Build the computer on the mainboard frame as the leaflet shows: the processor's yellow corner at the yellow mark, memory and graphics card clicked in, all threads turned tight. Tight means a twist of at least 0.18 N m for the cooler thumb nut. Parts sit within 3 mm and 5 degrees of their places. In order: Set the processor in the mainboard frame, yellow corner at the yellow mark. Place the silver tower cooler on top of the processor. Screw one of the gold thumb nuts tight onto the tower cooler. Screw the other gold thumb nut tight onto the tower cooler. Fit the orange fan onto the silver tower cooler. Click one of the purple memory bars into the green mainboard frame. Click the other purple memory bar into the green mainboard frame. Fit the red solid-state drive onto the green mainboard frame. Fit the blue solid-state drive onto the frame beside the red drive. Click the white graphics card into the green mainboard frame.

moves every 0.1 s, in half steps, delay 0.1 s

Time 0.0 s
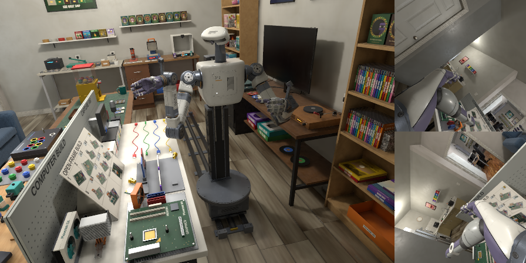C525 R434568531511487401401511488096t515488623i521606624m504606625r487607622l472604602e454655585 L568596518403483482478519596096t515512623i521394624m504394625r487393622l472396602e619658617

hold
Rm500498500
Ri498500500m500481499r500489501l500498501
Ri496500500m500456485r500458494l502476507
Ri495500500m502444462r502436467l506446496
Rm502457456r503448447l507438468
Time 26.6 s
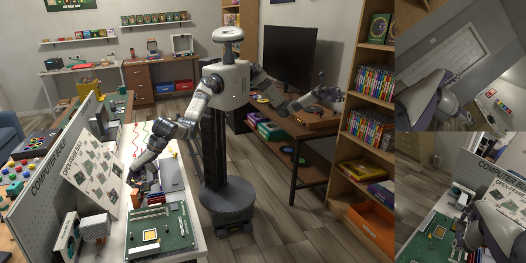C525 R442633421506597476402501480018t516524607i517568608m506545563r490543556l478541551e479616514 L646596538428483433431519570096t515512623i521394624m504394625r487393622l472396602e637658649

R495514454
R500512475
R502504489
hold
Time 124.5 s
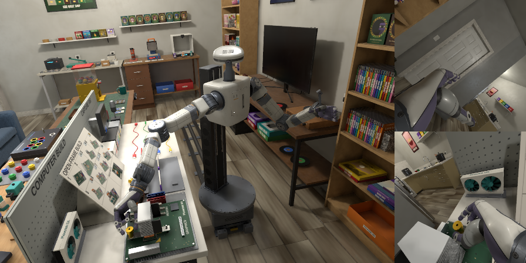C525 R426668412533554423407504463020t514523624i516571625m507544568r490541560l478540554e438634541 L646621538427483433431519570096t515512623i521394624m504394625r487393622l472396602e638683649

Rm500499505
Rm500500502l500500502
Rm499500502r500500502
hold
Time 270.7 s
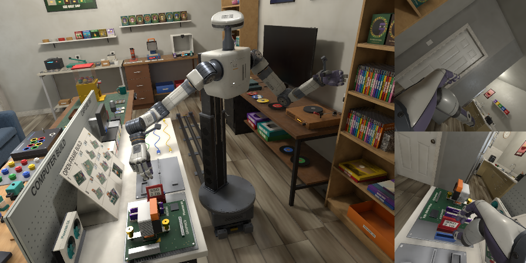C525 R436649470524596486492488401024t515528624i524566626m507566625r490540566l479539560e434622581 L645575538427483434431519570096t515512623i521394624m504394625r487393622l472396602e638637649

R472494571500562498500
R470496573500564500500
R470496573502564500500
R470498571502564500500
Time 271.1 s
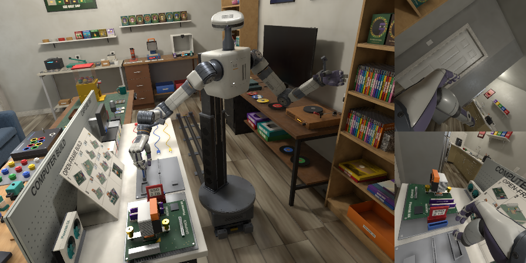C525 R429647486515596475445487418024t515527624i524566626m507567625r490540566l479539560e440630599 L646575538427483434431519570096t515512623i521394624m504394625r487393622l472396602e638637649

R472500571500564500500
R472504571500564500500
R472508571501562498500
R471512569501560498500
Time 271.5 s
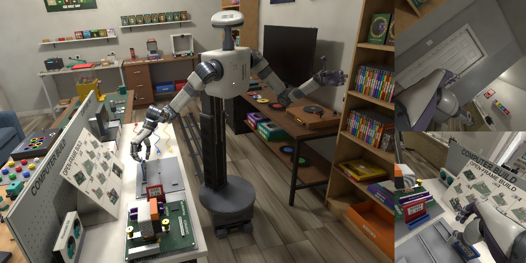C525 R423647501503596471414487450024t515527624i523566626m507567625r490540566l479539560e448638605 L646575538427483434431519570096t515512623i521394624m504394625r487393622l472396602e638637649

R475520560502550500500
R480528546502534500500e523516517
R488526528502516500500
R495516512502506500500
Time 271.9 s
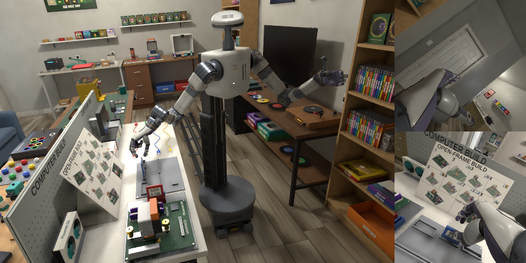C525 R417651512495596471403488478024t515527624i523566626m507567625r490540566l479539560e453641609 L646575538427483434431519570096t515512623i521394624m504394625r487393622l472396602e638638649

hold
hold
hold
hold
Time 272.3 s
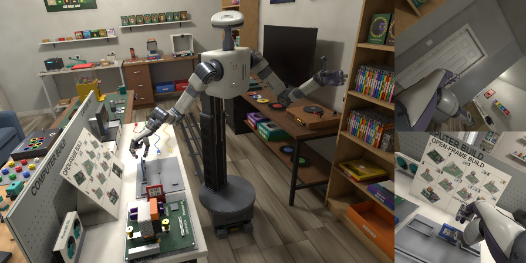C525 R417652513494596472403488479024t515527624i524566626m507567625r490540566l479539560e453641608 L646575538427483434431519570096t515512623i521394624m504394625r487393622l472396602e638638649

hold
R500516498
R501530496501502498500
R501534498
R502526500
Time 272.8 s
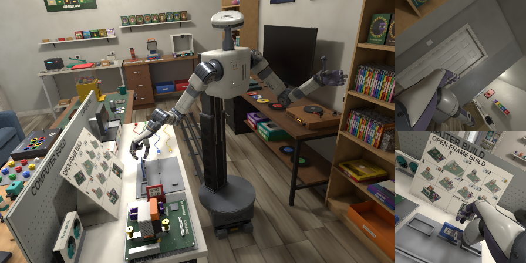C525 R417655512495596472403489480024t515527624i524566626m507567625r490540566l479539560e455643608 L646575538427483434431519570096t515512623i521394624m504394625r487393622l472396602e638638649

R500516500
R500506500
hold
Rt500505500i500494500m500495500
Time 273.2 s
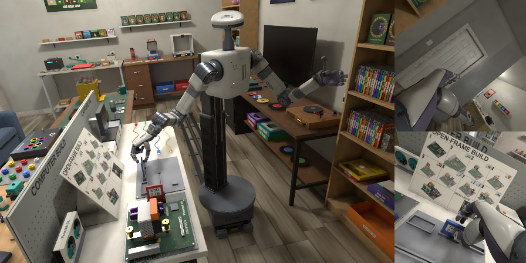C525 R417658512495596472403489480024t515527624i524566626m507567625r490540566l479539560e456643609 L646575538427483434431519570096t515512623i521394624m504394625r487393622l472396602e638638649

hold
Rt500505500i500494500m500494500
Rt500504500i500494500m500494500
Rt500504500i500494500m500494500
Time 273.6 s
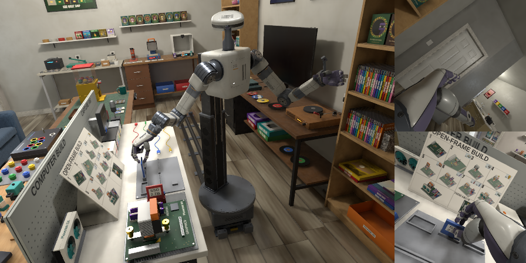C525 R417658512495596472403489480013t515532624i524560626m507561626r490540566l479539560e456643609 L646575538427483434431519570096t515512623i521394624m504394625r487393622l472396602e638638649

Rt500504500i500494499m500494499
Rt500504500i500493499m500494499
Rt500499500i500498500m500495500
Rt501509497i499496498m499497498l500500499
